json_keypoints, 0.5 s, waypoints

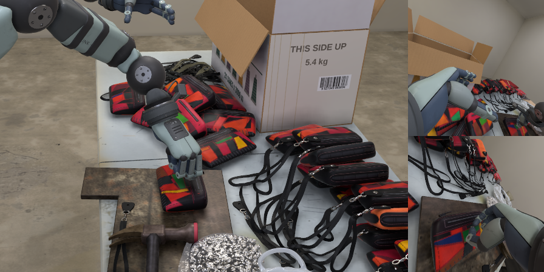R 558 -93 45, -1 0 -100, 55 -83 0, 0, tips 14 28 91, 16 45 91, 5 36 58, -8 35 51. L 525 255 241, 18 -95 -24, -98 -16 -8, 81, tips 13 10 103, 18 -89 104, 3 -89 105, -11 -90 102. Camera 416 -989 653, 17 85 -49, 98 -17 4
{"right": {"points": [558.4, -92.2, 165.2, 552.0, -84.2, 45.2, 563.2, -101.2, 45.2], "thumb": [14.4, 27.6, 90.8], "index": [15.9, 44.9, 91.3], "middle": [5.3, 36.4, 57.7], "ring": [-8.4, 34.7, 51.0]}, "left": {"points": [503.8, 369.2, 269.8, 475.4, 246.5, 237.1, 574.3, 262.7, 245.1], "thumb": [12.6, 10.3, 103.3], "index": [17.8, -89.0, 104.3], "middle": [3.4, -89.5, 105.3], "ring": [-10.6, -90.1, 102.1]}}

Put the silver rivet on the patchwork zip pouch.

{"right": {"points": [558.3, -92.1, 165.3, 549.9, -81.1, 45.3, 565.1, -104.2, 45.4], "thumb": [14.7, 23.9, 90.8], "index": [14.9, 53.2, 91.3], "middle": [5.3, 36.4, 60.1], "ring": [-8.4, 33.6, 54.7]}, "left": {"points": [503.6, 369.2, 270.0, 475.2, 246.5, 237.1, 574.2, 262.7, 245.2]}}
